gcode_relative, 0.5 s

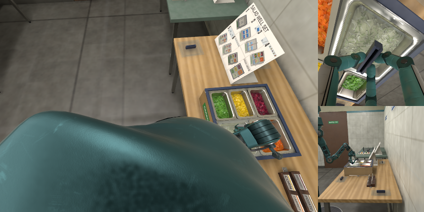R 372 -234 153, 9 7 -99, -56 83 1, 16, tips 0 -20 151, 13 7 150, -13 7 150. Base. Camera 82 29 782, 35 20 -91, 49 -87 0

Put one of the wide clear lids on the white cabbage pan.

G91 G1 X0.3 Y-0.1 Z-11.1 A0.5 B0.4 C-0.2 S1.5
